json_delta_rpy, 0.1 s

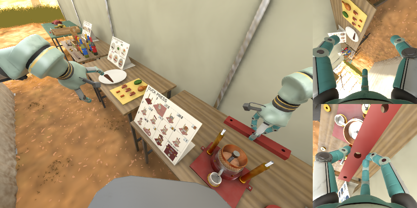R 436 -378 300, 0 0 -100, 72 -69 0, 23, tips 0 -44 146, 5 5 146, -5 5 144. L 509 341 442, 64 18 -74, -71 -22 -67, 130, tips 0 74 147, 63 -36 147, -63 -36 147. Base. Head 6 44. Camera 109 7 736, 72 7 -70, 10 -100 0

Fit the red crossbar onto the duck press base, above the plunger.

{"right": {"grip": 0.19}}
